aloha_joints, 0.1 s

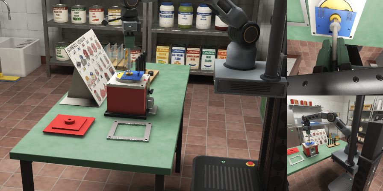R joints -31 42 60 0 79 -166, 550 295 302, -1 -1 -100, 29 -96 0, 11. Torso joints 491. Base. Camera 254 1904 718, 13 -92 -37, -99 -15 2
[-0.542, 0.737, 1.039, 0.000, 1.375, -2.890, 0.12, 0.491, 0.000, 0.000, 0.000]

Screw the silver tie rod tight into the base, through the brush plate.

[-0.542, 0.730, 1.056, 0.000, 1.360, -2.889, 0.00, 0.491, 0.000, 0.000, 0.000]
